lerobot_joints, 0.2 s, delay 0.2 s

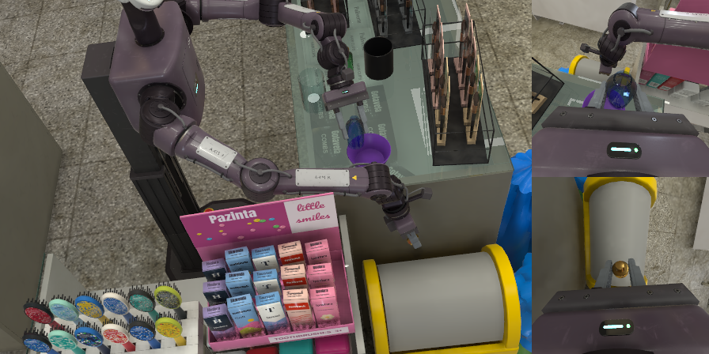R joints 70 34 -72 39 -59 -26 -109, 696 -407 930, 32 -21 -93, 17 -95 27, 28. L joints 77 2 -60 70 -64 -8 -112, 566 -218 1190, 18 -75 -64, -97 -24 1, 44. Torso joints 829. Camera 547 -1291 2503, -13 58 -80, 99 -1 -17
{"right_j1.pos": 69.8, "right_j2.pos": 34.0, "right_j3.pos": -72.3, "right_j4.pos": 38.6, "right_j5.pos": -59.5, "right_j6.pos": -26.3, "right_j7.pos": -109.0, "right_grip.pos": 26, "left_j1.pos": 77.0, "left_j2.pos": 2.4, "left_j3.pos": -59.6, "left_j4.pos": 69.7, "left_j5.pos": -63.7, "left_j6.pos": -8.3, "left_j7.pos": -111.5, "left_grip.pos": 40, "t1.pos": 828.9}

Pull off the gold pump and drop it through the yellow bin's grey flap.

{"right_j1.pos": 69.8, "right_j2.pos": 34.2, "right_j3.pos": -71.7, "right_j4.pos": 38.9, "right_j5.pos": -59.7, "right_j6.pos": -26.7, "right_j7.pos": -109.1, "right_grip.pos": 0, "left_j1.pos": 81.5, "left_j2.pos": 1.1, "left_j3.pos": -57.4, "left_j4.pos": 68.0, "left_j5.pos": -67.3, "left_j6.pos": -7.1, "left_j7.pos": -109.1, "left_grip.pos": 31, "t1.pos": 788.8}
